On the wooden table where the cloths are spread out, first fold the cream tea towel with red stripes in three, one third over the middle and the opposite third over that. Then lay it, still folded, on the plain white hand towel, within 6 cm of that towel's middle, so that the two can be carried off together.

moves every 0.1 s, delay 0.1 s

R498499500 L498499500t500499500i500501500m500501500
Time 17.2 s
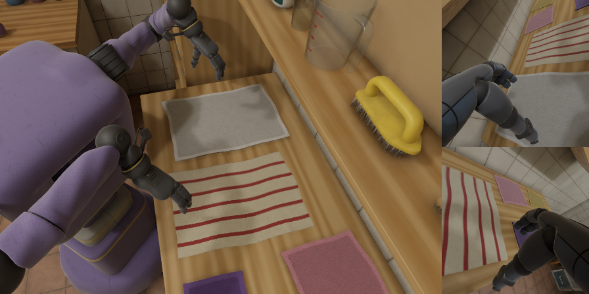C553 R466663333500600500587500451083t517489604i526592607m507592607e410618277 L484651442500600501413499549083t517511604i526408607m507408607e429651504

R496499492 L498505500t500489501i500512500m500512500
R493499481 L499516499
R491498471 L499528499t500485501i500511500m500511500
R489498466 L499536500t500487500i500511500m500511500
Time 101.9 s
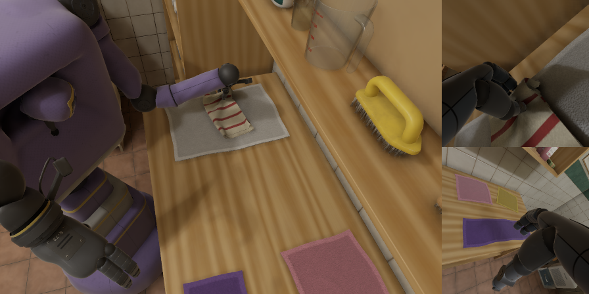C553 R452623283500600500587500451083t517489604i526592607m507592607e369592253 L497699469499600501536501407003t517470606i526452607m507452607e432667426

Lt500493500i500505500m500505500
Lt500496499i500506500m500506500
Lt500493498i500506499m500506499
Lt502477491i500514492m500509495
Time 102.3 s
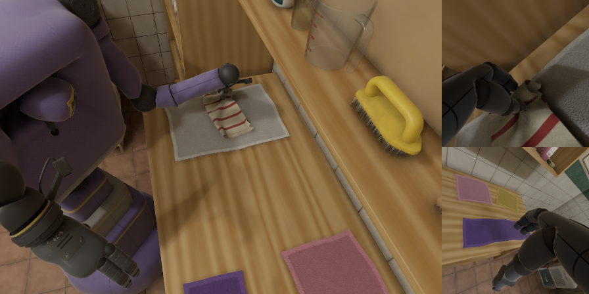C553 R452623283500600500587500451083t517489604i526592607m507592607e369592253 L497698469500600501536501407001t517471607i526454608m507454608e432667426

Lt504462482i500521485m500513492
Lt506455474i500526480m500516490
Li500526481
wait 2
L499495500503501501500
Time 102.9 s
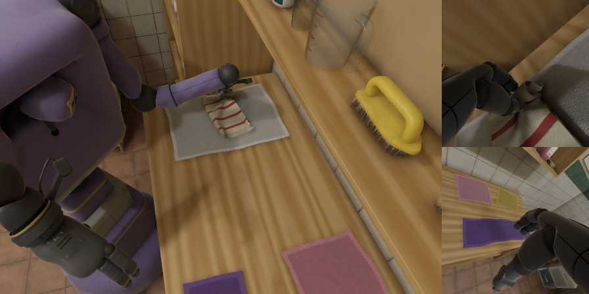C553 R452623283500600500587500451083t517489604i526592607m507592607e369592253 L497698469500600501536501407000t517469607i526455608m507455608e432667426

L500492499506501502500
L500490499509500503500
L500489498511500503500
L500490498509500503500
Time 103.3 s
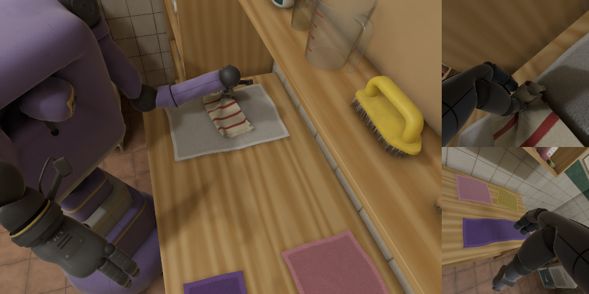C553 R452623283500600500587500451083t517489604i526592607m507592607e369592253 L497696468496600509535510407000t517469607i526455608m507455608e433667426

L500492499507500502500
L500495500504500501500
hold
hold
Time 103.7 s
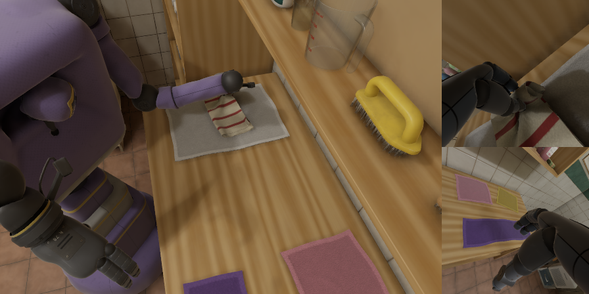C553 R452623283500600500587500451083t517489604i526592607m507592607e369592253 L497693468493598519535521408000t517469607i526455608m507454608e434666426

hold
hold
L498499500
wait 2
L499499500
hold
L499500499
L501506496499500500500
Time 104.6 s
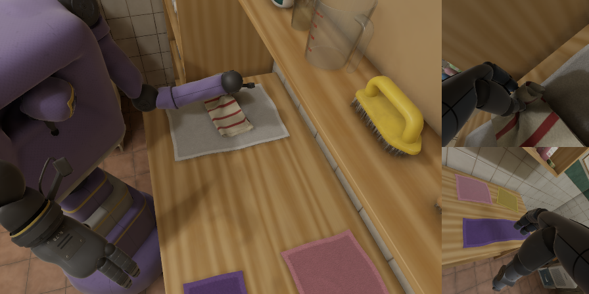C553 R452623283500600500587500451083t517489604i526592607m507592607e369592253 L497693468493598519535521408000t517469607i526455608m507454608e433666426

L502512492497500499500
L503513490494500498500
L503511489492500497500
L503507488492500497500
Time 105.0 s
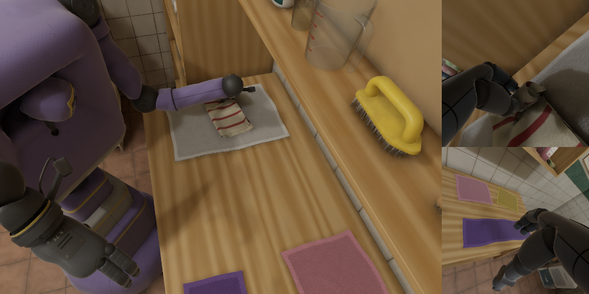C553 R452623283500600500587500451083t517489604i526592607m507592607e369592253 L498698465494599515535516408000t517469607i526455608m507455608e434666424

L503504488494501498500
L503503487496501499500
L503502487
L503502487498500500500
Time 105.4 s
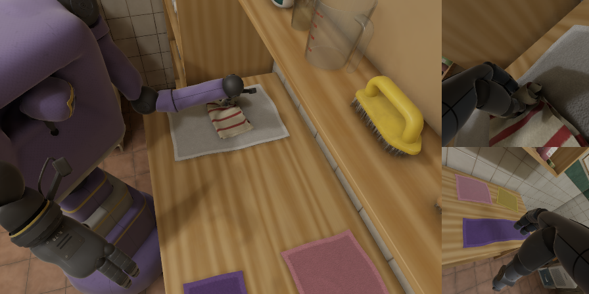C553 R452623283500600500587500451083t517489604i526592607m507592607e369592253 L500700460498600507535507407000t517469607i526455607m507455607e434665422

L503502488
L501502492
hold
hold
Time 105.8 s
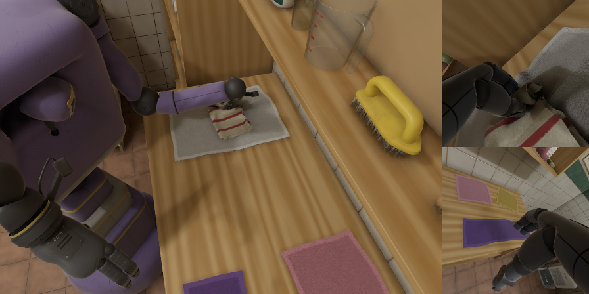C553 R452623283500600500587500451083t517489604i526592607m507592607e369592253 L502700456498600505535506407000t517469607i526455607m507455607e435664420

hold
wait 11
L497502503
L496502508
L495502511
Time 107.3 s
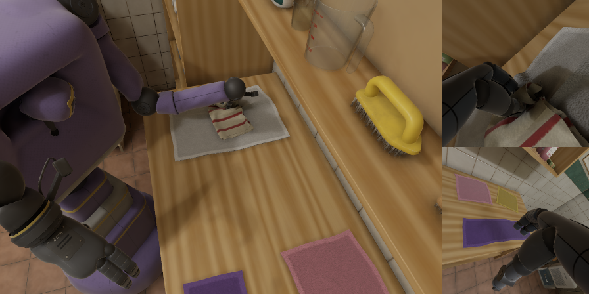C553 R452623283500600500587500451083t517489604i526592607m507592607e369592253 L501700456498600505535505407000t517469607i526455607m507455607e435664420

L495501513
L495501513
L495501512
L496500508
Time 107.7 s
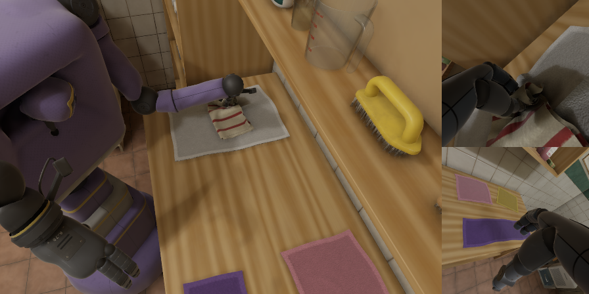C553 R452623283500600500587500451083t517489604i526592607m507592607e369592253 L500700460498600505535505406000t517469607i526455607m507455607e434665422

hold
hold
hold
L497501507
L495501511
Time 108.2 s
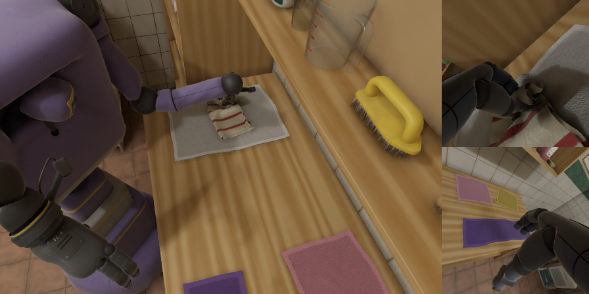C553 R452623283500600500587500451083t517489604i526592607m507592607e369592253 L499700461498600505535505406000t517469607i526455607m507455607e434666423

L494501513
L495501513
L496501509
hold
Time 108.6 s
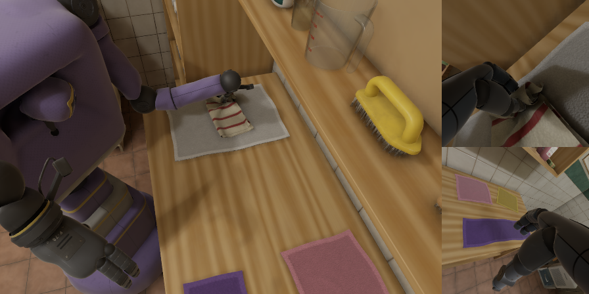C553 R452623283500600500587500451083t517489604i526592607m507592607e369592253 L498700466498600505535505406000t517469607i526455607m507455607e433667425

hold
hold
hold
L496490498499500497500
L494478493499501494500
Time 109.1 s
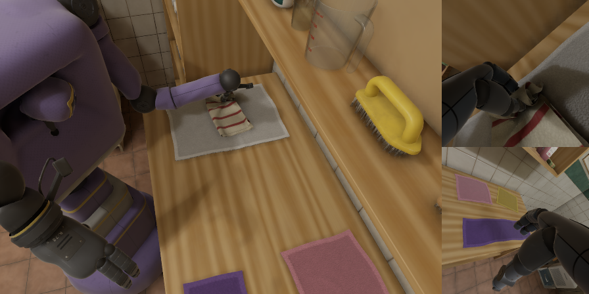C553 R452623283500600500587500451083t517489604i526592607m507592607e369592253 L497700466499600505535505406000t517469607i526455607m507455607e432667425

L492470489499501492500
L492466487500501491500e490503494
L491467484500503492500e490504499
L490469482501505494500e490504503
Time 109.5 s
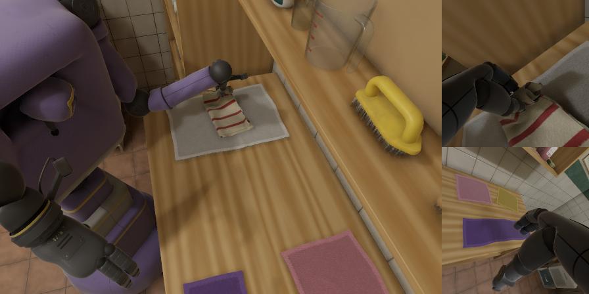C553 R452623283500600500587500451083t517489604i526592607m507592607e369592253 L495687461511599504533500406000t517469607i526455607m507455607e428668422

L490470479502507496500e491503502
L490472479502507496500e492502495
L491476481502506497500e494500489
L492481485502505498500e496499488
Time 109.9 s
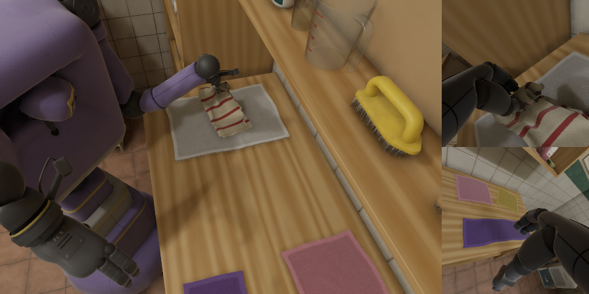C553 R452623283500600500587500451083t517489604i526592607m507592607e369592253 L491675452518598505524501403000t517469607i526455607m507455607e423670422

L496489492501503498500
L498496498
hold
hold
hold
